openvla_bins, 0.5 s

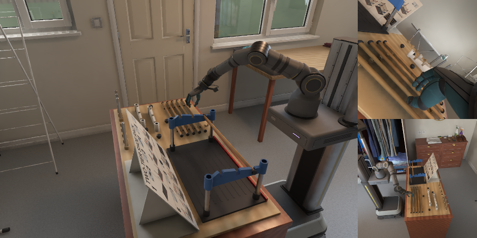R 79 -81 1339, -13 87 47, -94 4 -33, 22, tips 12 22 104, 20 57 105, 5 56 105. Base. Camera 704, -2 -86 -51

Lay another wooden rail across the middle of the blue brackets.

129 155 143 128 129 128 60 128 128 128 128 127 128 128 127 128 128 128 128
